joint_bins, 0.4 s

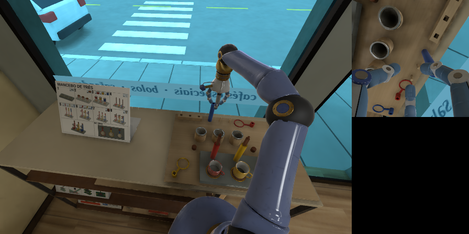R joints -155 -49 -121 62 -41 88 31, 621 30 204, 1 -1 -100, 99 -11 1, 37, tips 0 -26 147, 23 13 146, -23 13 147. Torso joints 572. Base. Camera 21 161 698, 69 9 -72, 12 -99 0

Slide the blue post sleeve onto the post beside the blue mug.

99 74 171 50 60 164 115 66 128 128 128 128 128 128 128 128 128 129 128 128 128
